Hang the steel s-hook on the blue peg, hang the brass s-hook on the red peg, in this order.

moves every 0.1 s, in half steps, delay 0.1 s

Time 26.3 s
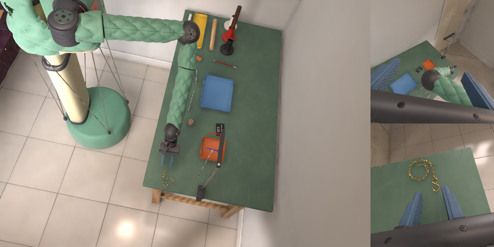C564 R521906377491576436401500513035e531773500 L529694527544556429414503449110e526744657

hold
hold
hold
hold
hold
R497500497
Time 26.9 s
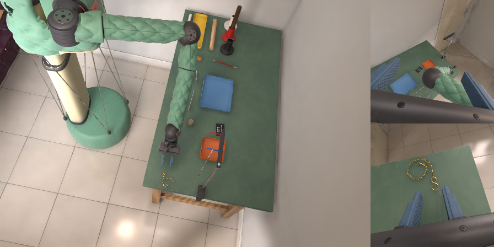C564 R521907378491577436401500514035e532771497 L529694527544556429414503449110e526744657

R496500496
hold
hold
hold
R496504493
R493514487499502499497
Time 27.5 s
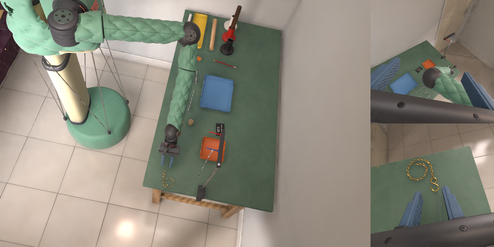C564 R521907377491577436401500514035e532772497 L529694527544556429414503449110e526744657

R490524476
R488532467500502500500
R489534472
R492530480
R493522490
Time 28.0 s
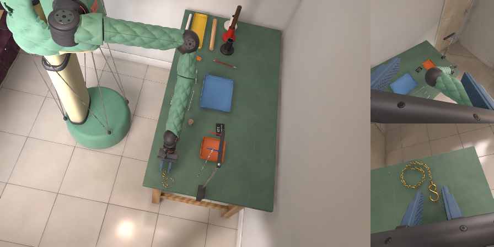C564 R519915371490576436401500516032e532779491 L529694527544556429414503449110e526744657

R496516499
R500508503
hold
R497502500
hold
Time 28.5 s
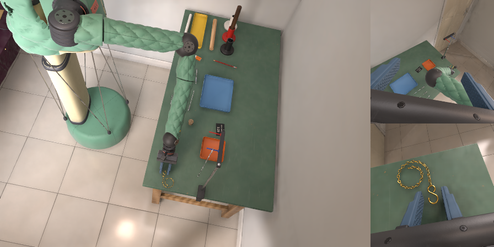C564 R519918370490576436401500516032e531783490 L528694527544556429414503449110e526744657

R497502500501500499496
hold
hold
R500502500500500500496
hold
R497502500501500499496
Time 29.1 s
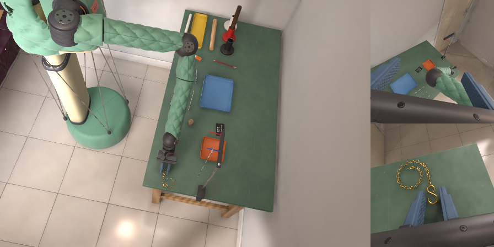C564 R519918370490576436401500516024e531783489 L528694527544556429414503449110e526744657

hold
R497502500500500500496
hold
R497502500501500499496
hold
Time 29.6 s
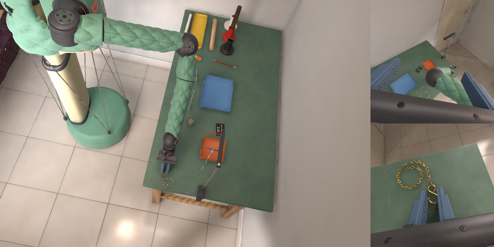C564 R519918370490576436401500516017e531783490 L529694527544556429414503449110e526744657

R497502500500500500496
hold
hold
R497500500
R497496500
R497486500501500496500
